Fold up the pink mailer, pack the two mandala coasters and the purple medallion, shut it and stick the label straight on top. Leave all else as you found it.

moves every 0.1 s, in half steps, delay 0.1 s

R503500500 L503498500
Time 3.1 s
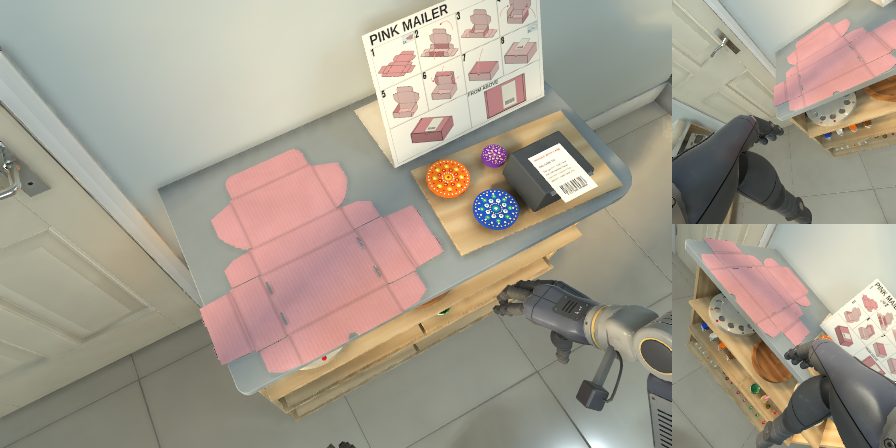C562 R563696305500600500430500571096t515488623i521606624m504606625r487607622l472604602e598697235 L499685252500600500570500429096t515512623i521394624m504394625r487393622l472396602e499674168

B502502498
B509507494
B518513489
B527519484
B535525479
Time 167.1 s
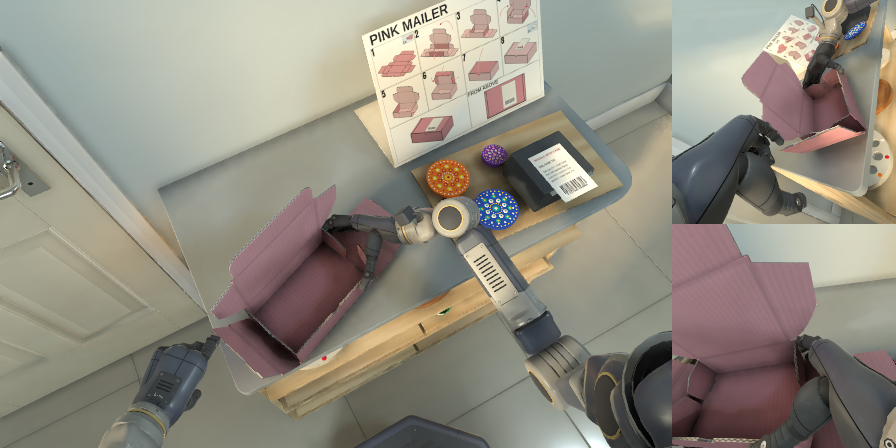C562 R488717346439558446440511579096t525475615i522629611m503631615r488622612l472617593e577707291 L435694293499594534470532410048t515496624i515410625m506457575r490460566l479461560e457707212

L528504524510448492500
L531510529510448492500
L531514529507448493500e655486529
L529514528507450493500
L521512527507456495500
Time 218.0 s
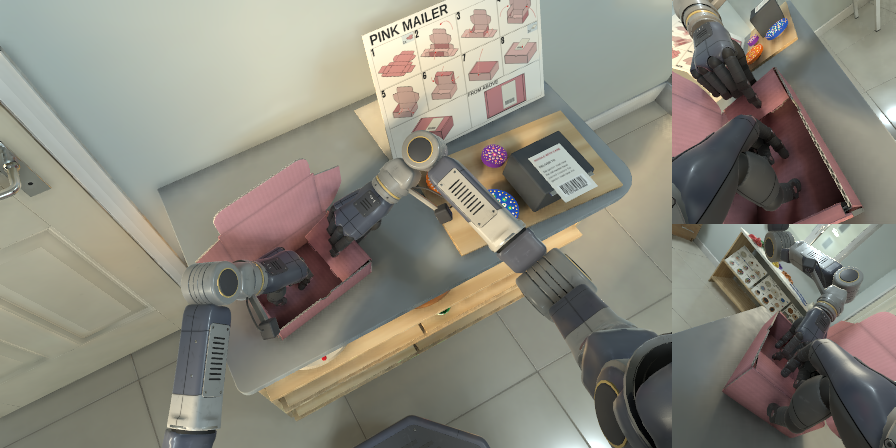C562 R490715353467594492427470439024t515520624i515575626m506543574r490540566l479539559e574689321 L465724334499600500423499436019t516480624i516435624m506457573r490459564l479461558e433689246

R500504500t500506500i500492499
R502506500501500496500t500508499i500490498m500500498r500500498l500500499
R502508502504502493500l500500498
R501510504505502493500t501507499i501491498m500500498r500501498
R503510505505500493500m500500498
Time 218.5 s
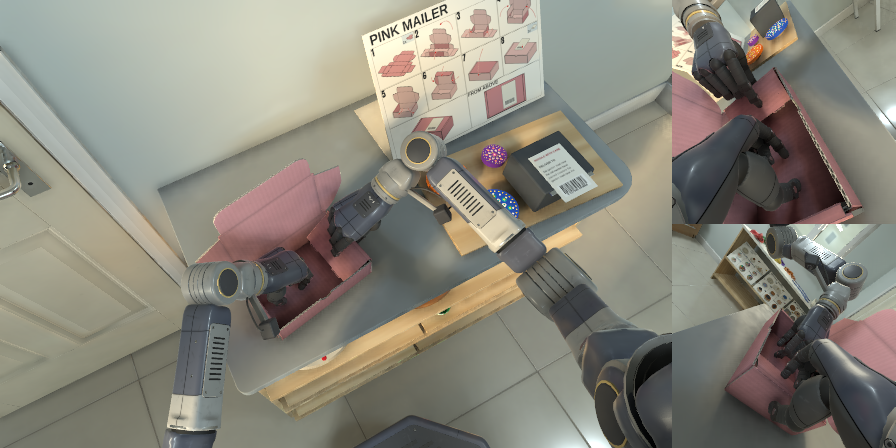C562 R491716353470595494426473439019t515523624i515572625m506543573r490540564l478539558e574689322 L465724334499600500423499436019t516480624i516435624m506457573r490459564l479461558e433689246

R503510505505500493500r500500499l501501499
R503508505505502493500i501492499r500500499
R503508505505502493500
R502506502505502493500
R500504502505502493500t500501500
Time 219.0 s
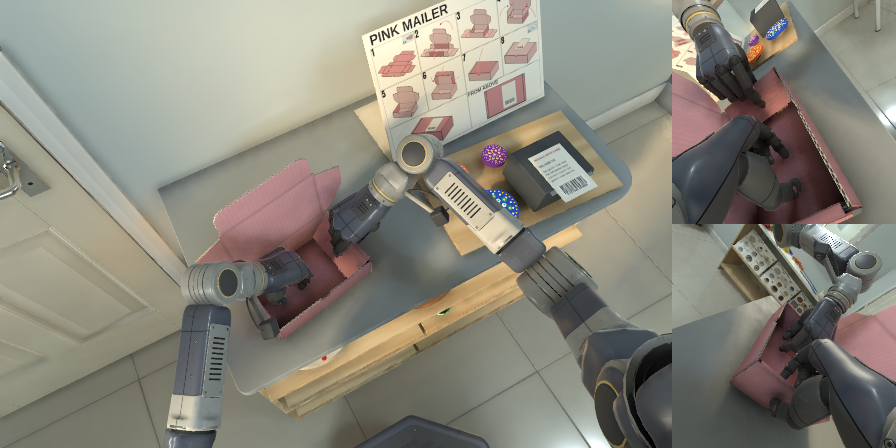C562 R491717354476597499424481438014t515527624i516569625m506543571r490541563l479540557e574689322 L465724334499600500423499436019t516480624i516435624m506457573r490459564l479461558e433689246

R502504502503500495500
R502504502503500495500t500503500i500493499
R502504502503502495500t500504499
R500504502505502495500
R500506500505500495500t501505499i501492498
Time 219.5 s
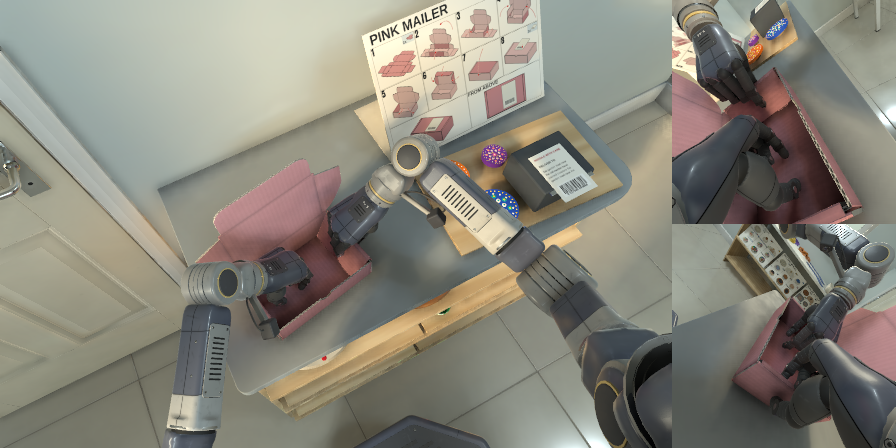C562 R492718354482598503422488438010t515529623i515566625m506543571r490541563l479540557e574688323 L465724334499600500423499436019t516480624i516435624m506457573r490459564l479461558e433689246

R500504500503500495500t501505499i501492498m500500499r500500499
R500504502503502495500t501506499i501492498l500500499
R500506500503502495500t501507498i501491498
R500506500503500495500t501509498i501491498r500500499
R500506500503500496500t501510498i501490498m500500499
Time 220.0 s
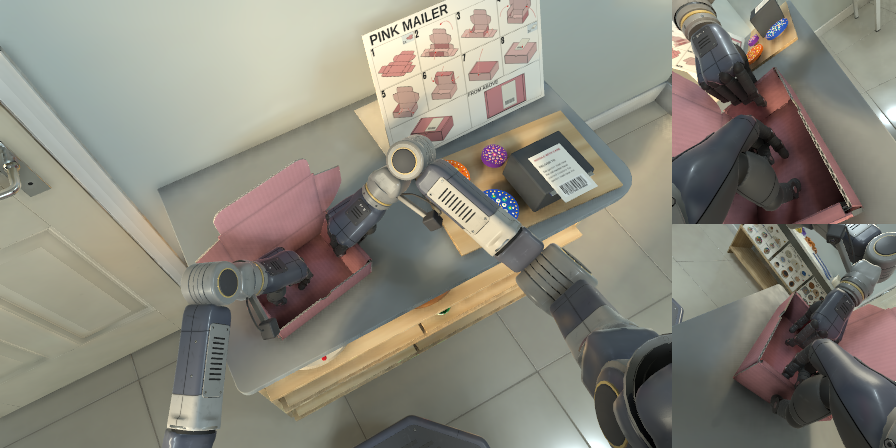C562 R492718354487599507421494439007t515531623i516563624m506543569r490541562l479540556e574688323 L465724334499600500423499436019t516480624i516435624m506457573r490459564l479461558e433689246

Rt501511497i502488497l500500499
Rt501513496i502487496r500501499
Rt501514496i502485495
Rt501515496i502484495m500501499r500501499
Rt502516495i503483494l500500499
hold
Rt502518494i503481494m500500499r500500499
Rt502519493i502480493l501501499
R502506502495498507500t502520493i503479492r500500499
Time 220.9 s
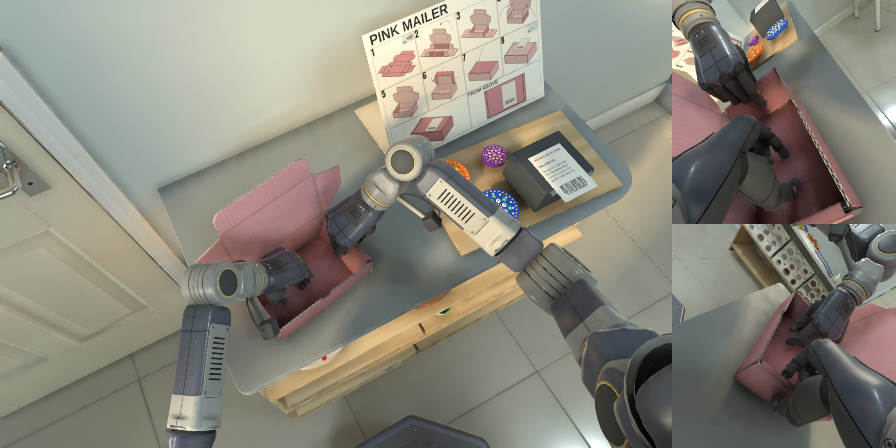C562 R492718354487599508421495439006t515532623i516562625m507544567r490542560l478540554e574687323 L465724334499600500423499436019t516480624i516435624m506457573r490459564l479461558e433689246

R504504503489496514500t502521492m500500499
R503504505484498517500t503522492i504478491r499500499
R504504503484496519500t502523491i502477490
R502502500486496520500i502475489m500500499r500500499l500500499
R502502500486496518500t503523491
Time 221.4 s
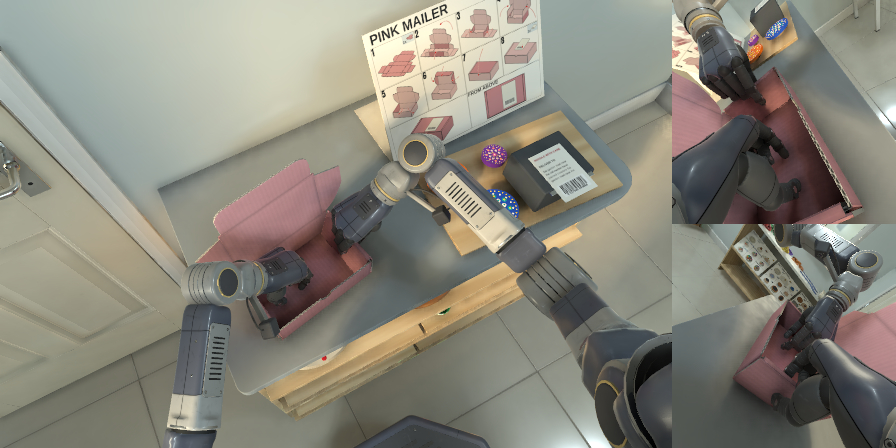C562 R492718355474596497425478438004t515534623i515562625m507544566r490542559l479541553e574689322 L465724334499600500423499436019t516480624i516435624m506457573r490459564l479461558e433689246

R500500502486496520500t503524490i505474488r500501499
R500500500484496519500t502524490i502472487r500501499
R500500498484496519500t502525490i503471486m500501499
R500500500486496520500t503526489i504470485r500500499l500501499
R500500500486496520500
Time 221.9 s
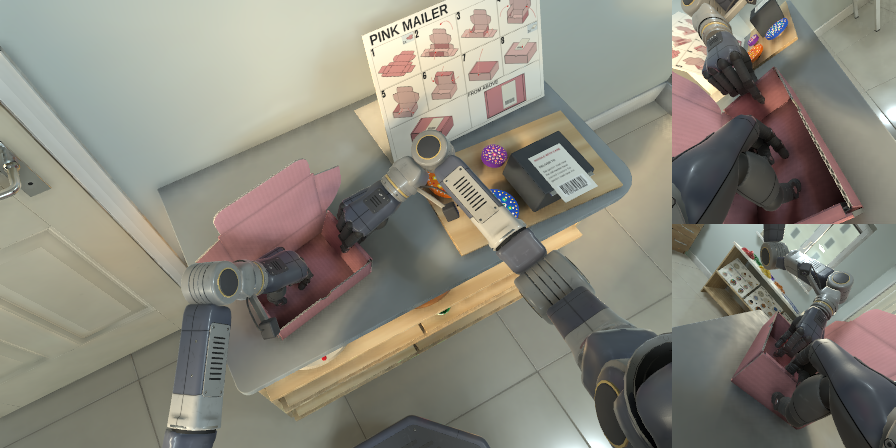C562 R493718355459590484432458440004t515534623i516562625m507545564r490543558l479541552e573690321 L465724334499600500423499436019t516480624i516436624m506457573r490459564l479461558e433689246

R498498500486496520500t504528488i506469484m500500499r500500499
Rt504528487i506467483
R496498497495498507500
hold
hold
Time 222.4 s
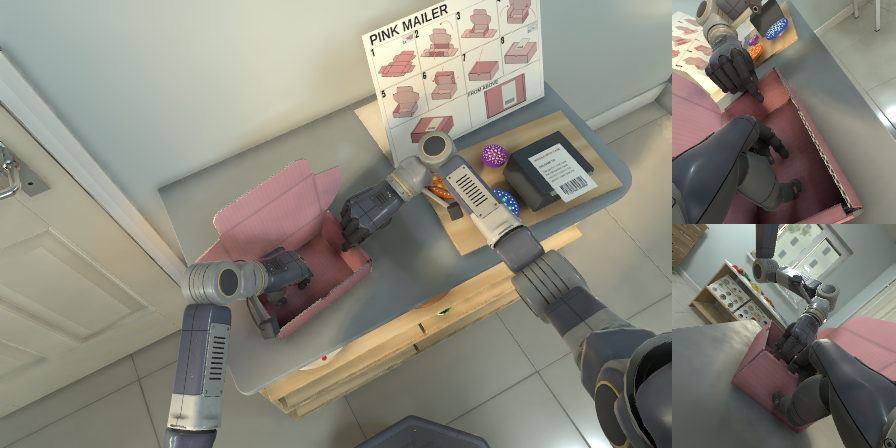C562 R493718355451584477437447443003t515535622i515562625m507545563r490542557l478542552e572690321 L465724334499600499423499436019t516480624i516436624m506457573r490459564l479461558e433689246

R493498496508502491500i507466482m500500499r499501499l500500499
R491498494516504481500e512498500
R491498494519504477500
R491500494517504475500
R491502494517504475500
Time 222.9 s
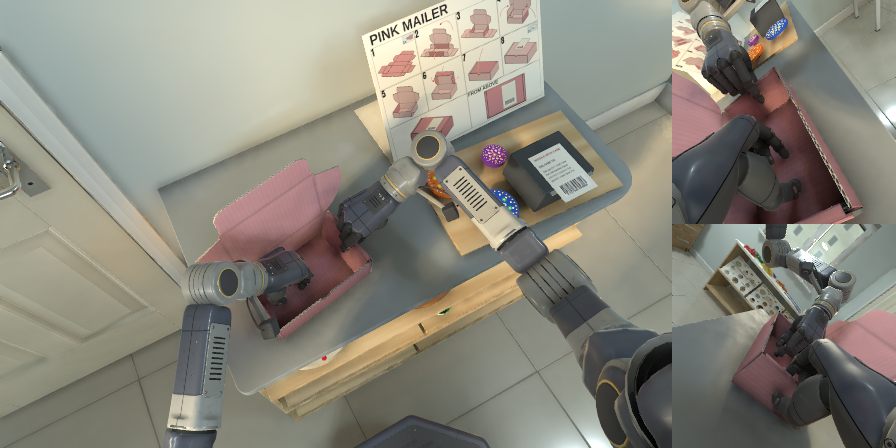C562 R493718355463592489429465439004t516534623i516561625m507545562r489543556l478542551e574689321 L465724334499600500423499436019t516480624i516436624m506457573r490459564l479461558e433689246

R493504495519504475500t504530486i506469484
R493506495519504475500
R495508497517504477500
R498508500506502491500t504533485i505472486
R502506502495498507500
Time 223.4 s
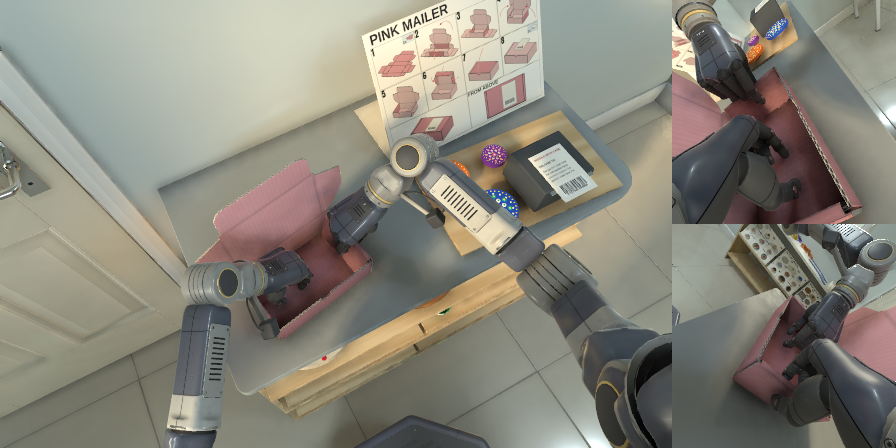C562 R492718354484599505422490438005t516532624i516558623m507545562r489543556l478542551e574688323 L465724334499600500423499436019t515480624i516435624m506457573r490459564l479461558e433689246

R504506503489498514500
R504506503487498516500
R504506503486496518500
R504504503486496518500
R502504500486496518500
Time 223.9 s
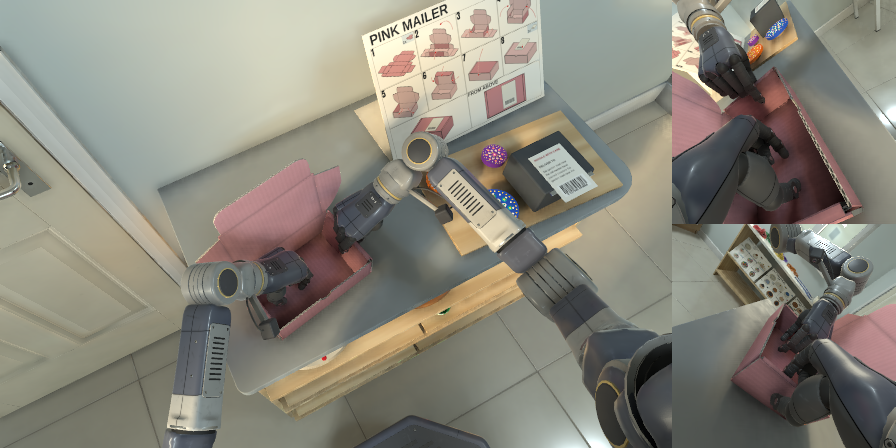C562 R492718355470595494426473439004t516533623i517560624m507545562r489543556l478542551e574689321 L465724334499600500423499436019t516480624i516435624m506457573r490459564l479461558e433689246

R502504500486496518500i505470485
R500502500486496518500
R500502500486496520500
R500500500486496520500
R498500500486496518500t504530486i506468483
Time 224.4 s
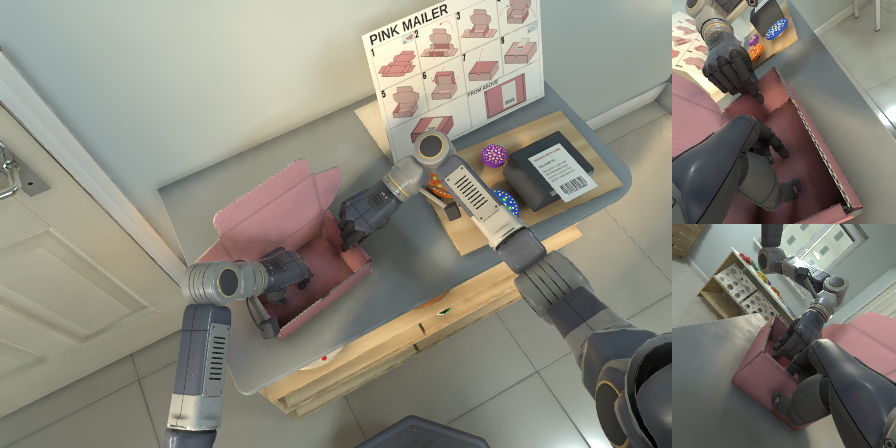C562 R493718355455588482434454441003t516534623i516561625m507545562r489543556l478542551e573690321 L465724334499600500423499436019t516480624i516436624m506457573r490459564l479461558e433689246

R496498499489498512500
hold
hold
hold
R493498495511500488500t503523490i504476488e510500502
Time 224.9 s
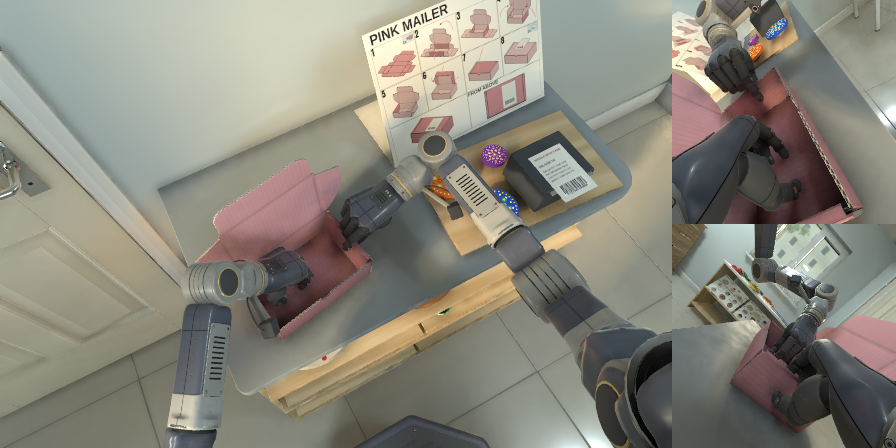C562 R493718355451584477437447443002t516535623i516559624m507545562r489543556l478542551e572689321 L465724334499600499423499436019t516480624i516436624m506457573r490459564l479461558e433689246

R491500492522504474500t502518493i503481491e516500501
R491502492525506468500t502514495i502485494e512498500
R491504492525506466500t502512496i502488495e507494505
R491506492525506466500t501511497i501491497
R493508495525506468500t501510497i501493497
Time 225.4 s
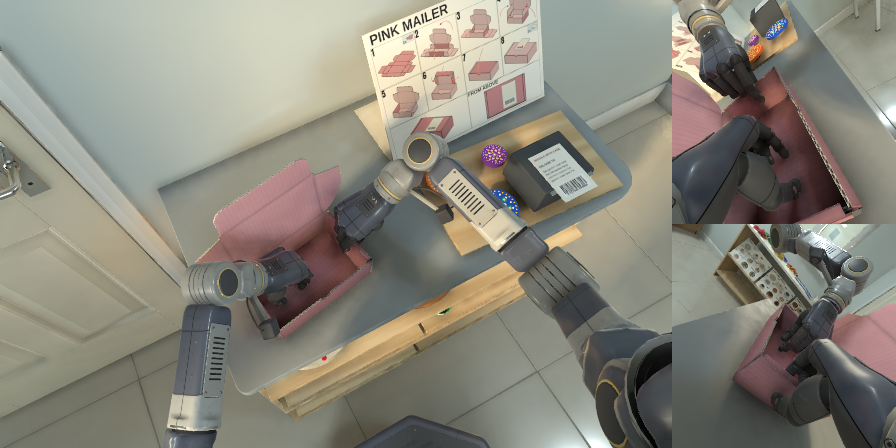C562 R492718355474597498424478438002t516534623i516557623m507545562r489543556l478542551e575688322 L465724334499600500423499436019t516480624i516435624m506457573r490459564l479461558e433689246

R495512497514502480500t501509497i501494498
R496516497504500493500t502510497i501495498
R498520498500500498500t502508498i501495499
R500524498t501508498
Ri500496499
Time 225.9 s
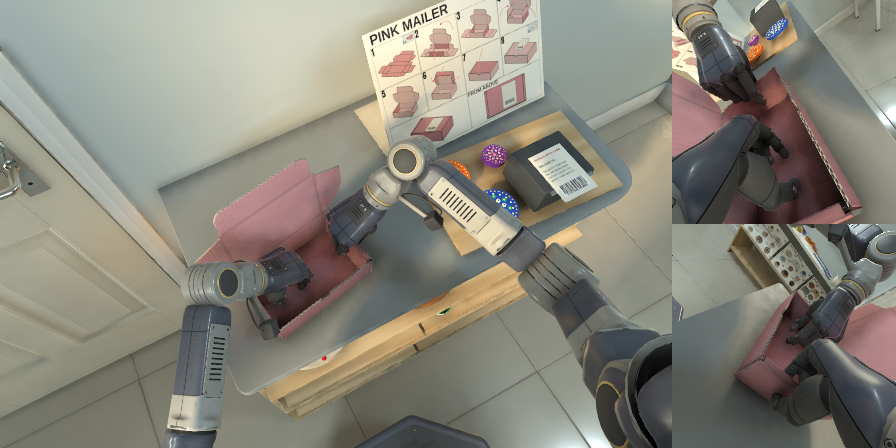C562 R492719355486599508421493439003t516533623i516557623m507546561r489543556l478542551e574687323 L465724334499600500423499436019t515480624i516435624m506457573r490459564l479461558e433689246

R500522498t500508498i501495498
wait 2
R502520498t501512496i501492497m500499503l501500501
R502518498498500498500t502524491i503482492m500499504r500499501
R500516498t503531485i505474486
R500514498498500498500t503531485m500499503r500500499
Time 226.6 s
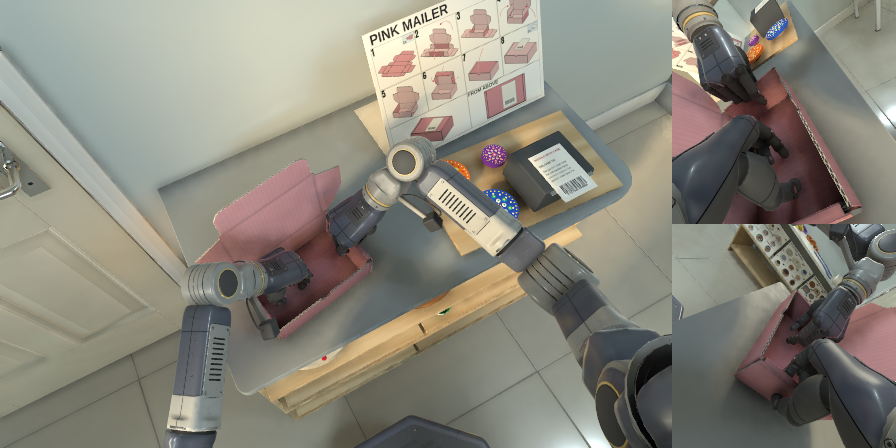C562 R492719355486599508421494439002t516533623i518556623m507546560r490543557l478542551e574687323 L465724334499600500423499436019t515480624i516435624m506457573r490459564l479461558e433689246

R500512498t503532485i504473486
R500510498498500498500l500500499
R500508498t504532485
R498506498500498498500i505473485
R498504498
